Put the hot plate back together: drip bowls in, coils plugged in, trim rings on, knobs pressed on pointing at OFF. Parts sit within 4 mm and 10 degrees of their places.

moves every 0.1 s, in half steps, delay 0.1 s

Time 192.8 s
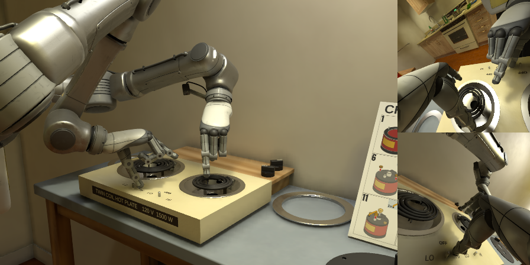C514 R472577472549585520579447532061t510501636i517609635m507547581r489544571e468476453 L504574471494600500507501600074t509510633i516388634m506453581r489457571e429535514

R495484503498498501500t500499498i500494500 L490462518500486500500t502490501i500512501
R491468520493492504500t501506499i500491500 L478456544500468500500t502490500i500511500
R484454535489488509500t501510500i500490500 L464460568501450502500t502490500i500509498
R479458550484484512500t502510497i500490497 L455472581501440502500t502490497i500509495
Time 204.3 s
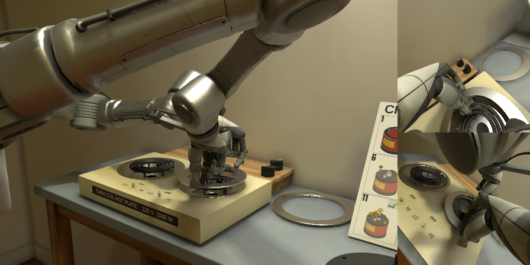C514 R499582455487599501540504592005t517536622i518567624m507547574r489545566e526484364 L519582483505599489428496431005t517465623i519434624m507453573r489455565e422550516

R497512499 L497510502t500493497i500504498
R497508499 L498506501t500492497i500506498m500499499r500499499
R496504500 L498502501t500491497i501506498m500499498r500499498
Lt500490497i501507498
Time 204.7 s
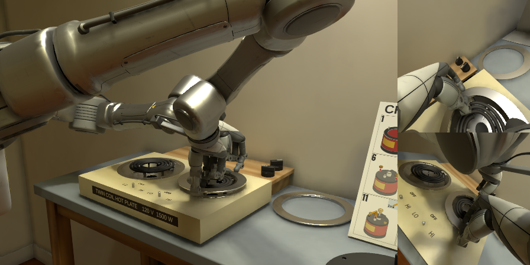C514 R499584455487599502539504592005t517536622i518567624m507547574r489545566e527485365 L519584483505599489428496431005t517465622i518434624m507453572r489455565e422551516

Lt500490496i501507497m500500498r500500498
R496500498 Lt500489496i501508496m500500498
Lt501488496i502509496r500499498
R497500499501502502500t500504498i500497499 L497498499t500491497i501507497
R497498499t500501500i500499500 L497496499t500497499i500502499r500500501
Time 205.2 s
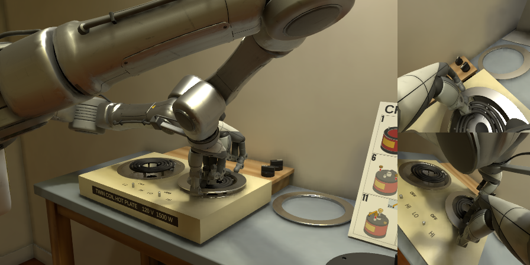C514 R499584455487599502539503592005t517536622i518567624m507547574r489545566e527486365 L519584484505599489428496431005t517465623i519435624m507452570r489454562e422551516

R497494499500500500500t500499500i500501500 L498494501t500501500i499500500m500500501
L498492501i500499500r500501501
R496494500t500499500i500502500 L496492500t500501500i500498500
Rt499496500i499503500m500500502r500500502 Lt500502500i500497500m500500502r500501501
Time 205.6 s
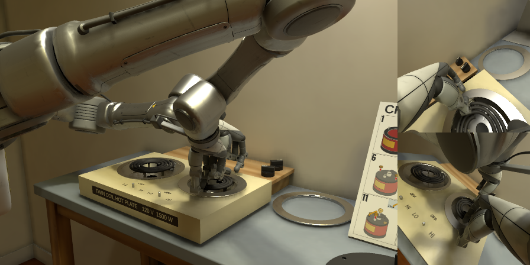C514 R499583455487599502539503592006t517535622i518568623m507547574r489545566e527485364 L519584484505599489428496431006t517466623i518434624m507452570r489455563e422551516

R497496499t499494500i499505500m500500504r500499503 L497496499t499505500i499494500m500501505r500501505
Rm500500505r500499504 Lm500500506r500501506
Rr500499503 Lm500500506r500501506
Rm500500502r500500502 Lm500500505r500501504
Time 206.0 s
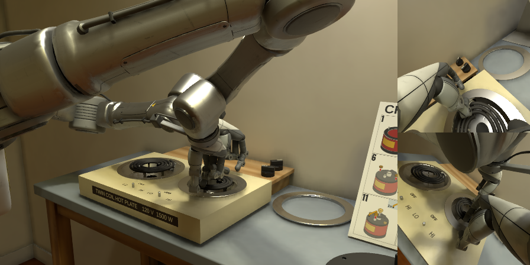C514 R499583454487599502539503592014t516530622i518572624m507547578r489544569e527485364 L519583484505599489428496431013t516470623i518428624m507453576r489456568e422551516

hold
Rr500500501
Lr500500501
R496498500 L496498500
R495498503m500500501 L494498501
hold
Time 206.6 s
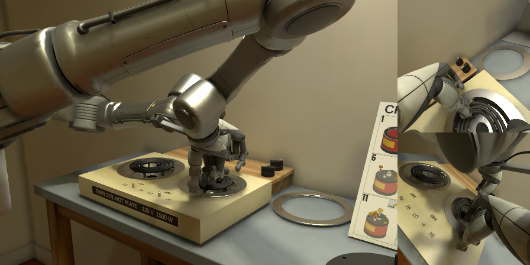C514 R499583455487599502539503592014t516529622i518573624m507547579r489543571e527485364 L519583484505599489428496431014t516471623i517428624m507453580r489457571e422551516

Lm500500501
hold
hold
R497490499 L497492499
R497482499 L498484501
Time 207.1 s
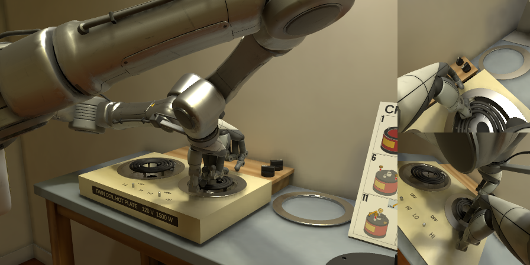C514 R499583455487599502539503592014t516529622i518573624m507547580r489543571e527485364 L519583484505599489428496431014t516471623i517428624m507453580r489457571e422551516

R496470500 L497472502
R496460500 L496462500t500501499i500499499
R497450499 L494448506500498500500t500502499i500498499
R497448499e486470485 L493438519502496499500i500498500
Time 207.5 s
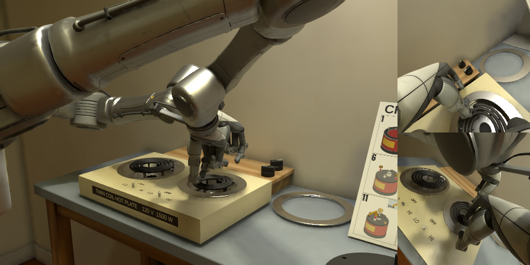C514 R499575455487599502539503592014t516529622i518573624m507547580r489543571e525481361 L519575484506599489428496431015t516471622i518427623m507453580r489457571e423547517

R497466499 L483446550504494495500
R496486500 L473460582506490494500e465480542
L469472603506488494500e455484549
L471478602506486494500e454488544
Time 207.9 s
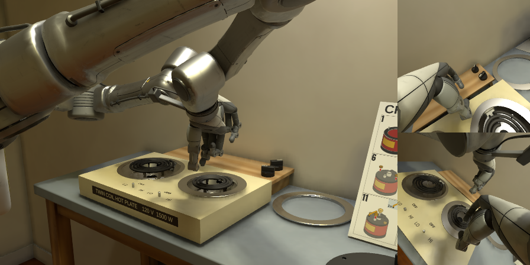C514 R499570455487599502539503592014t516529622i518573624m507547580r489543571e524478360 L515567497509599493432501427017t516472622i517425624m507453580r489457571e419544522

L471486595508488493500
L474490584508488493500
L480498559505492497500
L487504536503496498500
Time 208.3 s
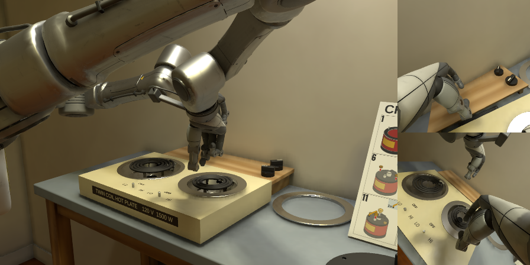C514 R498570455487599502539503592014t516529622i518573624m507547580r489543571e523478359 L510565518514599499439507421017t516472622i517425624m507453580r489457571e408542532

L493504516502498499500
hold
hold
hold
B500497501
